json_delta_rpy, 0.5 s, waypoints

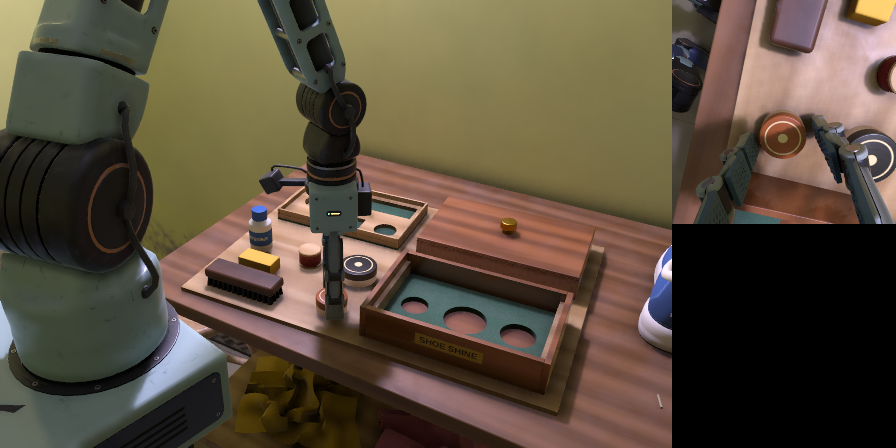R 388 44 40, 0 -1 -100, 68 73 -1, 60. Base. Camera -156 -484 592, 62 60 -50, 69 -72 0

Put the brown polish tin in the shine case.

{"arm": {"rotation": {"roll": 0.0, "pitch": 0.7, "yaw": 0.1}, "grip": 0.08}, "base": {"forward": -0.2, "left": 0.3, "turn_left": 0.0}}
